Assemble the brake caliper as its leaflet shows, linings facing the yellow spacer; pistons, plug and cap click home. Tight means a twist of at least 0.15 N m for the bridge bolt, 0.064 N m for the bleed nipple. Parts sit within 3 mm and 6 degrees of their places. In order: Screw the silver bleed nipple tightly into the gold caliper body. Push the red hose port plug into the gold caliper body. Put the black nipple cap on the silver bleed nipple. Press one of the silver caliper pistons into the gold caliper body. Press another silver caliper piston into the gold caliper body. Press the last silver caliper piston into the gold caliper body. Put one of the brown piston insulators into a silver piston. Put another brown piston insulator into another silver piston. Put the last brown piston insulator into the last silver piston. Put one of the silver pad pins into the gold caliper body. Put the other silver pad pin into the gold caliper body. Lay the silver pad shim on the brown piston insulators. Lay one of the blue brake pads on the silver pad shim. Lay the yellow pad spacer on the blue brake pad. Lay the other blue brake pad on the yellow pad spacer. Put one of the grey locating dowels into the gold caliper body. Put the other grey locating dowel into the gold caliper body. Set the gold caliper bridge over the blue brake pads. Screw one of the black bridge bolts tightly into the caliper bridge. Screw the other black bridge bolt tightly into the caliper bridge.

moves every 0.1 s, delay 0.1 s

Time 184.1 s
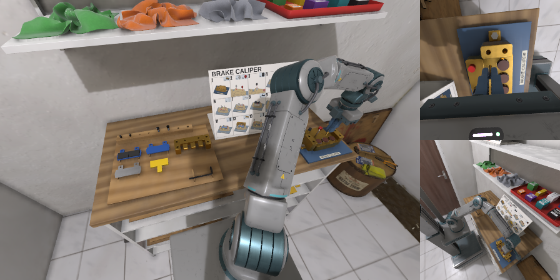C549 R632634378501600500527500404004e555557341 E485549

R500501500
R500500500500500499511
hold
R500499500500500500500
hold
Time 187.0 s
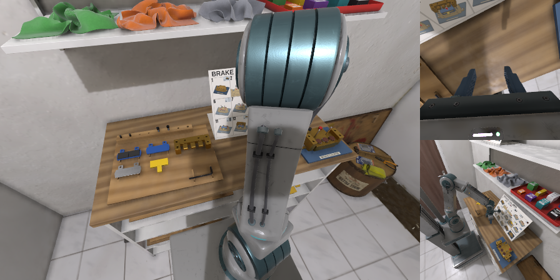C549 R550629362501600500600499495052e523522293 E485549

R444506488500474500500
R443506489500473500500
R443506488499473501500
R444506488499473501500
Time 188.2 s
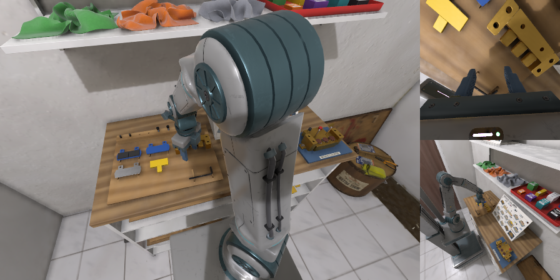C549 R480636348501600501544499590052e511522286 E485549

R444506489500473501500
R443506488500474501500
R444506488500474501500
R444506489500474500500
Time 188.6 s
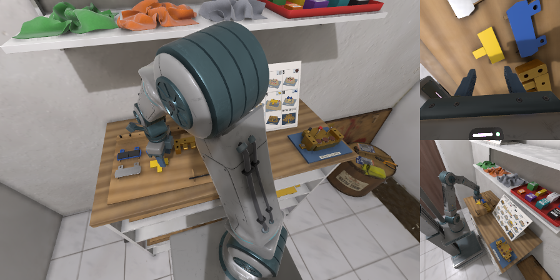C549 R457638343500600501507499600052e501526289 E485549

R445506489500477500500
R448507489500486500500
R454507490e471515501
R465508492500499501500
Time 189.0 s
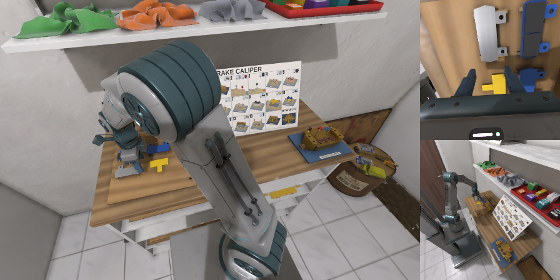C549 R435641339501600501476499597052e489531292 E485549

R476507495
R489504498
hold
R500500500
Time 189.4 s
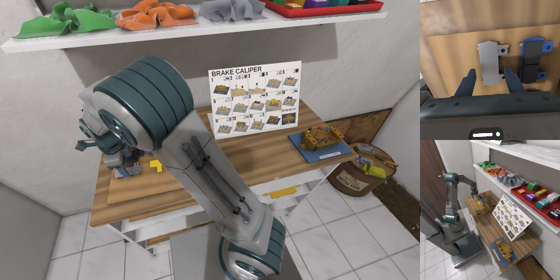C549 R423643336500600501475499597052e482535292 E485549

hold
R500501500
R499507500
R498513500
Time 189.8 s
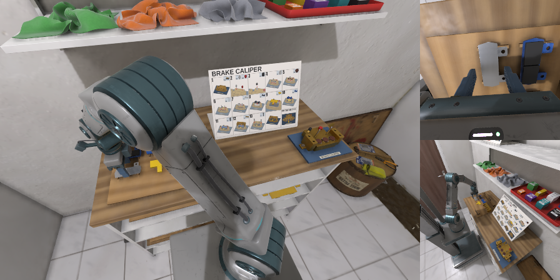C549 R423645336500600501476499597052e481536293 E485549

R498513500
R499509500
R500505500
R501502500
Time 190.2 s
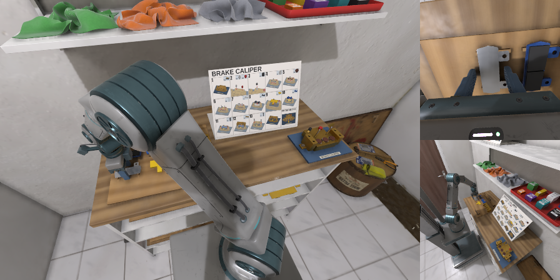C549 R422649336500600501476499597052e479537294 E485549

hold
R500499500500500500460
R500499500500500500460
R500500500500500500462
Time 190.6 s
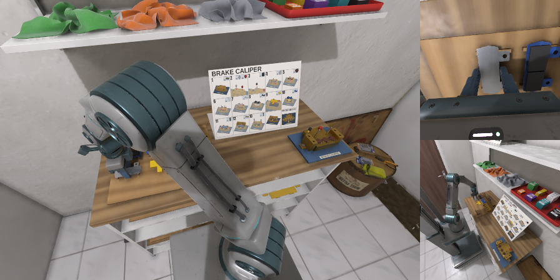C549 R423649336500600501476499597035e479537294 E485549

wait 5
R500498500
R502496500
R511492502
R522490504
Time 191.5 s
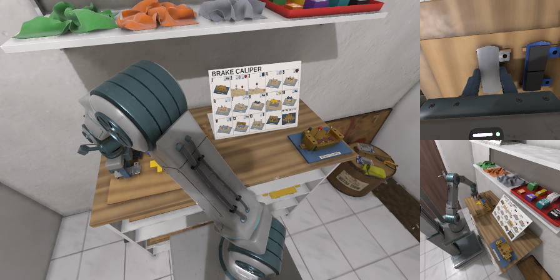C549 R423648336500600501475499597035e481536293 E485549

R537488507
R549489508
R555490509
R556492509
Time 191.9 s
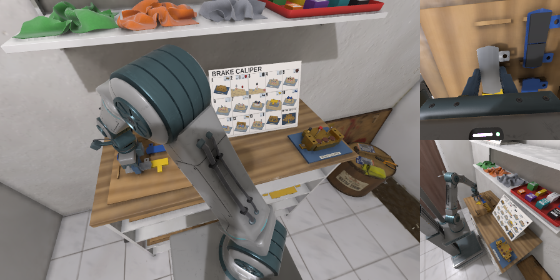C549 R437644339499600501476499597035e490531293 E485549

R555492509
R556492509
R556492510499499499500
R556493510
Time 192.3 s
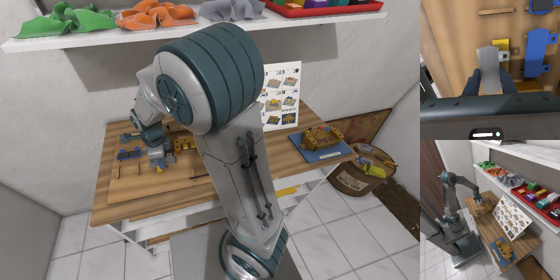C549 R460640342499600501476499597035e503525290 E485549

R556493510
R556493509
R556493509
R556493509
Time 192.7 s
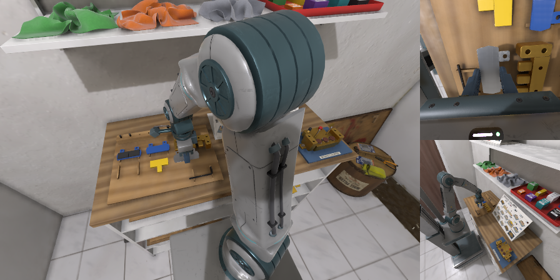C549 R483638346500600500475500597035e515522287 E485549

R556492510
R556492510
R556492510
R556493509
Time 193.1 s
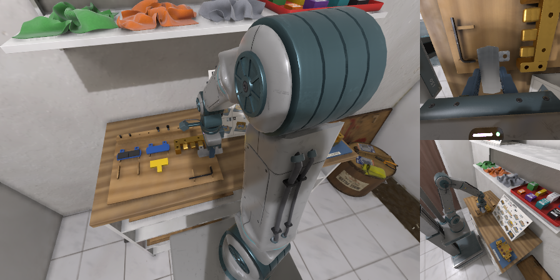C549 R506635350500600500475500597035e523520284 E485549

R556492509
R556492509
R556493510
R556493510500499499500
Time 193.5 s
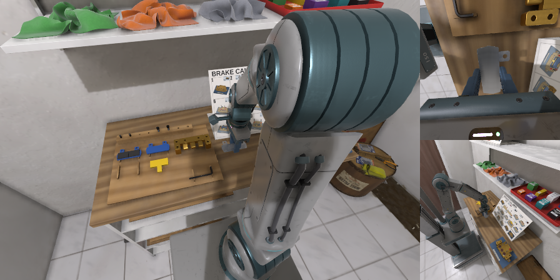C549 R529631353500600500475500597035e527520283 E485549

R556493510
R556493509e500503517
R556494510
R555494510
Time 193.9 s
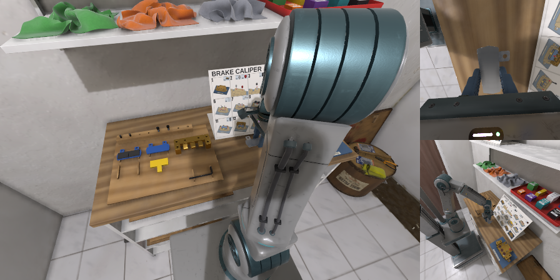C549 R553629357500600500474500597035e529521288 E485549

R557495509
R556495509
R556496510
R556496510
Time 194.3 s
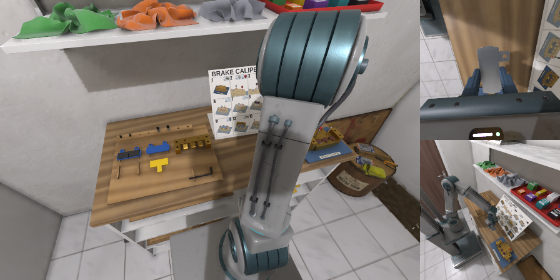C549 R576626361500600500474500596035e531524299 E485549

R557498509e517515533
R557498509
R556500510
R555501509
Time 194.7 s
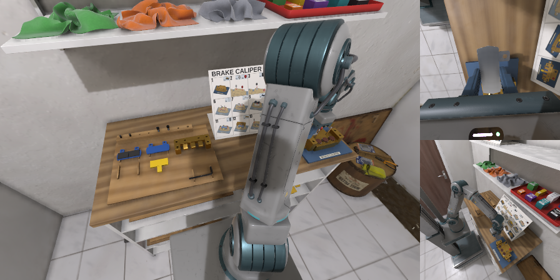C549 R599625365500600499474501597035e538530313 E485549

R552503508
R546504508
R535506506
R524507504
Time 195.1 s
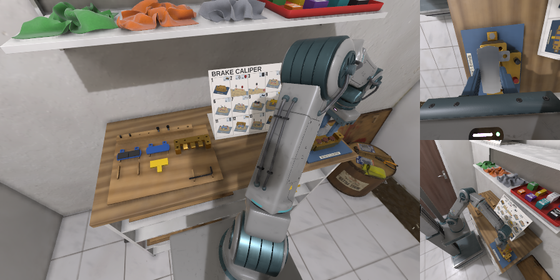C549 R620626368500600499474501597035e551539323 E485549

R512505502
hold
hold
R499499499500499500500
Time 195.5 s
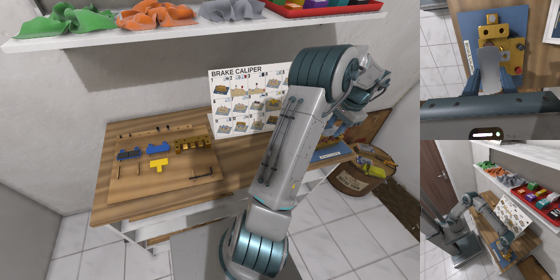C549 R627628369500600500474500597035e556542325 E485549

R500499500
hold
R500500500
R499502500
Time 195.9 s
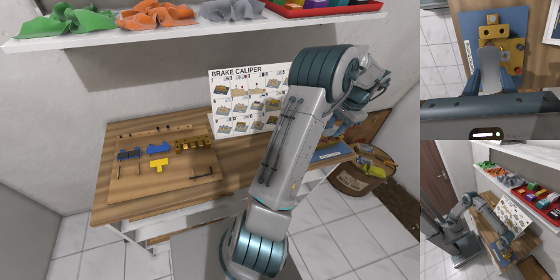C549 R627628369500600500473500596035e556542325 E485549

R499504501
R499505501
R500506500
R500506500
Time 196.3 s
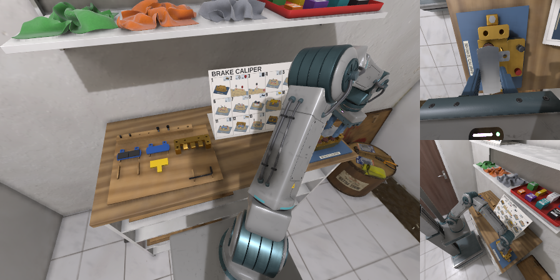C549 R627629369500600499473501596035e556542326 E485549

R500506500e504500498
R500505500
R500505499
R499506500
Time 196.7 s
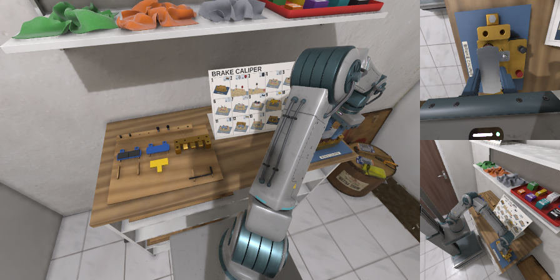C549 R627632369500600500473501596035e557543325 E485549

R500506500
R500506500e504500499
R500506500
R500506500
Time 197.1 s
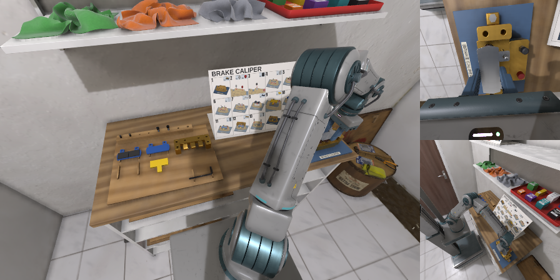C549 R627634369500600500473501596035e558543326 E485549

R500506500
R500505500
R500505500
R500506500
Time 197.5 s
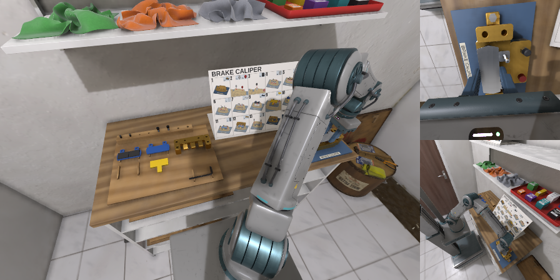C549 R627637369500600500473501596035e559544326 E485549

R500506500
R500506500
R500506500
R500505500e504500498
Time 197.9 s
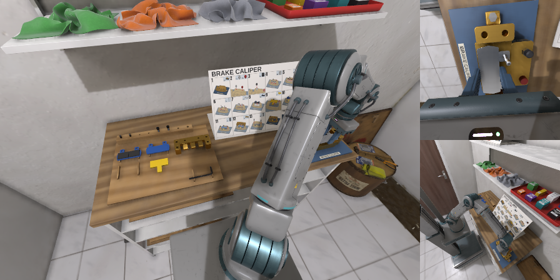C549 R627639370500600500473501596035e559544327 E485549

hold
hold
hold
R500500500500500500510
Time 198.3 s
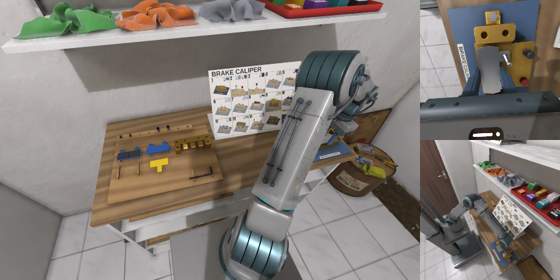C549 R627640370500600500473500596035e560544326 E485549

hold
hold
hold
R499495500
R499489500
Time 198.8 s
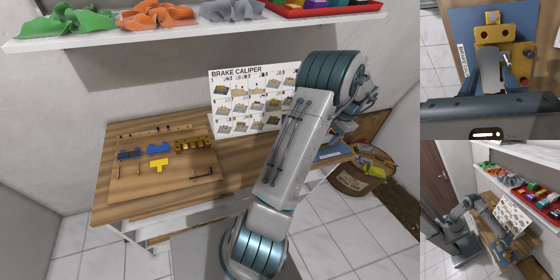C549 R627640370500600500473500596045e560544326 E485549

R495477499
R488468499500500500507
R474464498
R460467497
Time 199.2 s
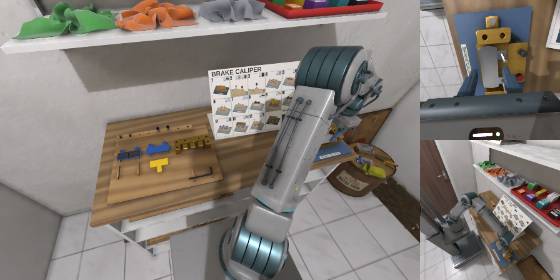C549 R624632369500600500473500596052e557541323 E485549

R450473497
R446480497
R445486497
R444489496
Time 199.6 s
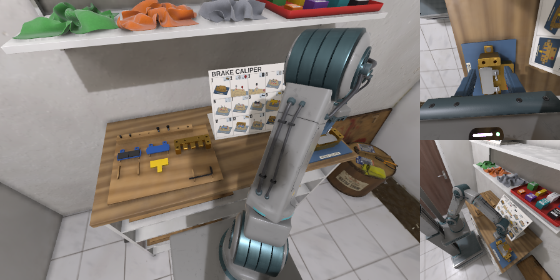C549 R603620368501600500473500596052e543529309 E485549

R443492496
R443494496
R443495496500501500500
R443496496
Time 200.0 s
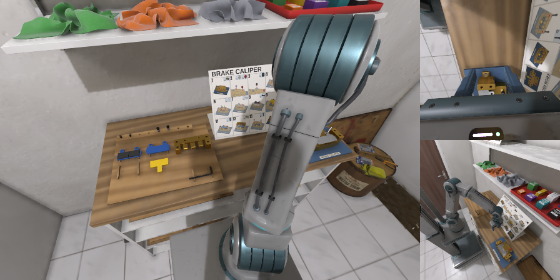C549 R582617367501600500473500596052e536524300 E485549

R442497496
R443498496
R443499496
R443500496
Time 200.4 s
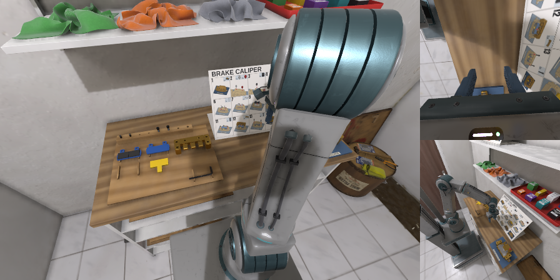C549 R559616365501600501474500597052e531521289 E485549

R442501496
R442501496
R443501496500501501500
R443501497
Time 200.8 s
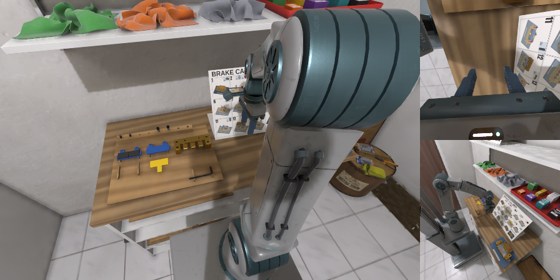C549 R535616364501600500474500597052e529520284 E485549

R443502497
R443503496
R443504496
R443504496
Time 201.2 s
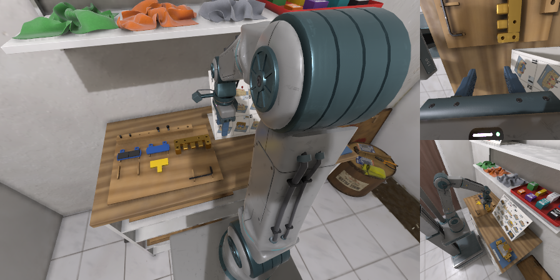C549 R508617362501600501475500597052e524520285 E485549

R443505496
R443505496
R443506496e478506512
R443507496
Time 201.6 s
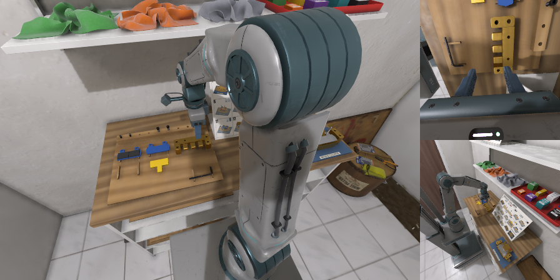C549 R488619361501600501475500597052e519522288 E485549

R443508496
R444508497
R444509496
R444511496500501500500
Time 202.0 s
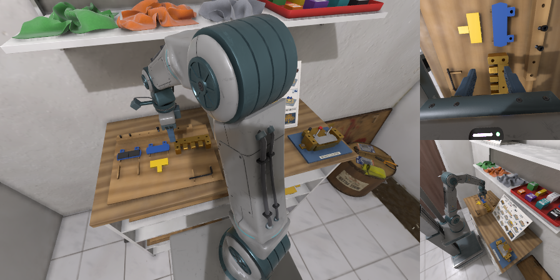C549 R461622359501600501475500597052e506526296 E485549

R445513496
R445515496
R446517496
R447520497
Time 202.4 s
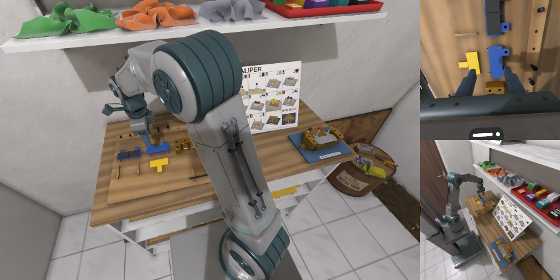C549 R441627358501600501476500597052e496531301 E485549

R453524497
R461526497
R475524498
R486520499
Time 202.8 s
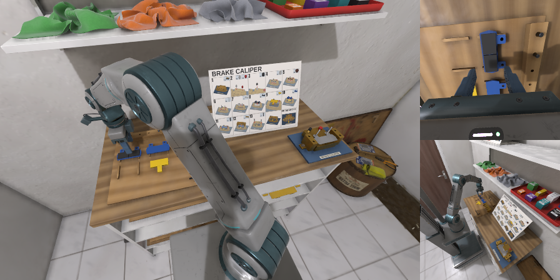C549 R421636357501600501476500597052e483540306 E485549

R495512500
hold
hold
hold
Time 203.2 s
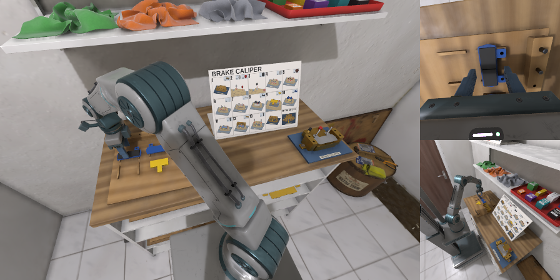C549 R417642356501600501476499597052e479543308 E485549

R501504500
R502509500500500501500
R502512499
R501512500
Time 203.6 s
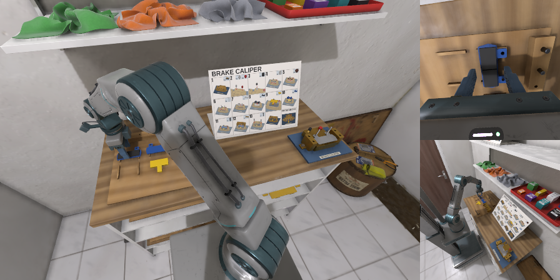C549 R418643356500600501476499597052e479544308 E485549

R500510500
R500507500e496502498
hold
hold
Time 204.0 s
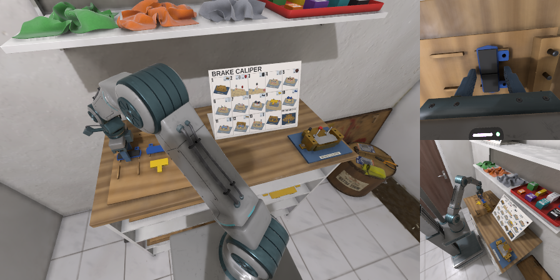C549 R418648356500600501476499597052e478545309 E485549

hold
R501500500500500500460
R500500500500500500460
R500499500500500500460
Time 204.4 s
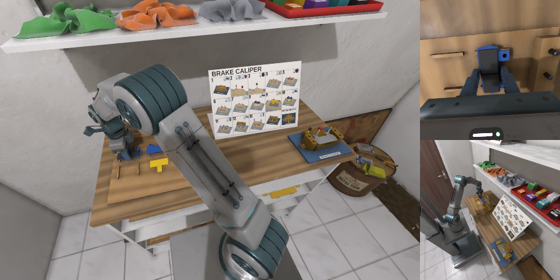C549 R418648356500600501476499597035e477545308 E485549

hold
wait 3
R500498500
R502495500
R510489501
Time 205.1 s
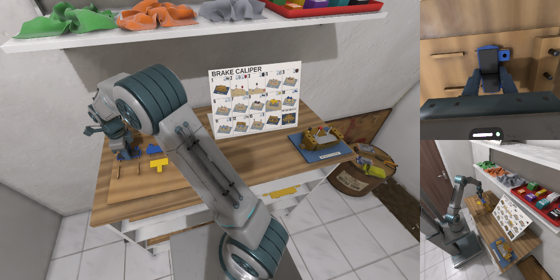C549 R418648356500600501476499597035e478545308 E485549

R522485502
R537483503
R549485503
R556487504
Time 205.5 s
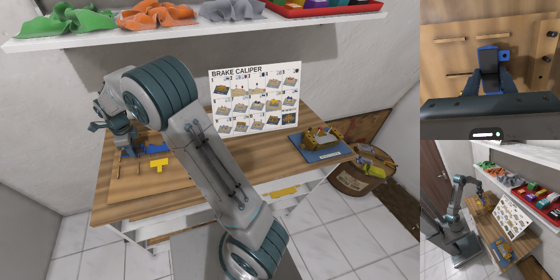C549 R426642357500600501476499597035e484539307 E485549

R558489504
R557491504
R557492504
R557492504
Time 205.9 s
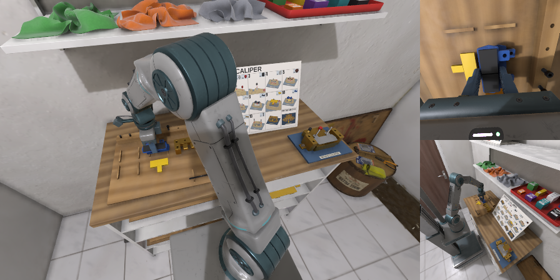C549 R450638358499600501476499597035e498531303 E485549

R558492504500499499500
R558492504
R558492504
R557492504
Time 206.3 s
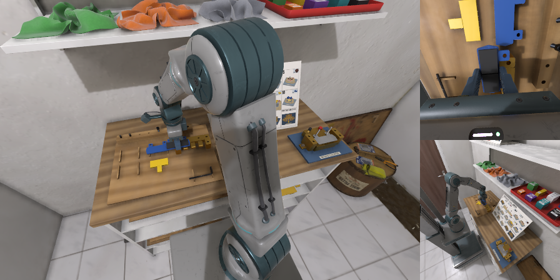C549 R476635360500600501475499597035e513525296 E485549

R557492504
R558492504
R558493504
R557493504
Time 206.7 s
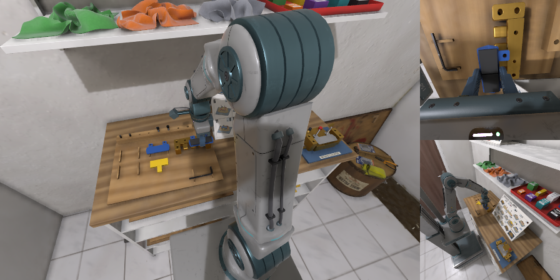C549 R497632361500600501475499597035e520522293 E485549

R557493504
R557493504
R558493504500499500500
R557493504
